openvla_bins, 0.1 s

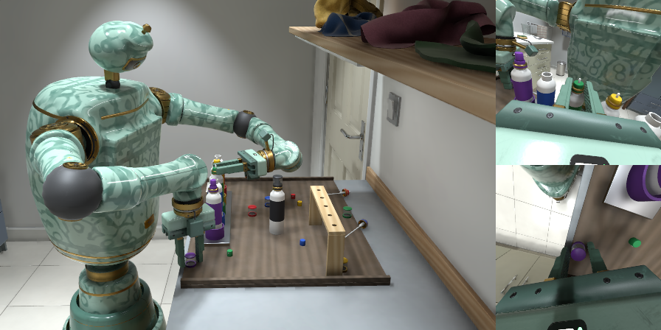R -133 217 1052, 0 95 33, 86 -17 49, 34. L -79 10 1256, -94 16 -31, -34 -30 89, 24. Base. Camera 570, 0 -95 -32

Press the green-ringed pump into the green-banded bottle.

128 128 128 128 128 128 79 128 128 128 128 128 128 0 128 128 128
